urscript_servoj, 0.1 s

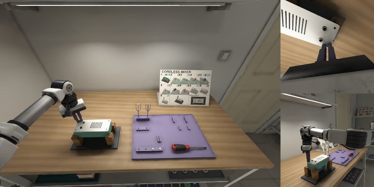R joints -72 94 86 94 85 94 136, 730 226 142, -1 0 -100, -38 93 0, 8. Torso joints 676. Base. Camera 254 -21 632, 78 -19 -60, -24 -97 0
servoj([-1.2503, 1.6489, 1.4962, 1.6323, 1.4863, 1.6473, 2.3682])
rq_move(237)
set_torso([0.676])
set_base([0.000, 0.000, 0.0000])

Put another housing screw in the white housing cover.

servoj([-1.2504, 1.6430, 1.4879, 1.6356, 1.4955, 1.6557, 2.8463])
rq_move(255)
set_base([0.000, 0.000, 0.0001])
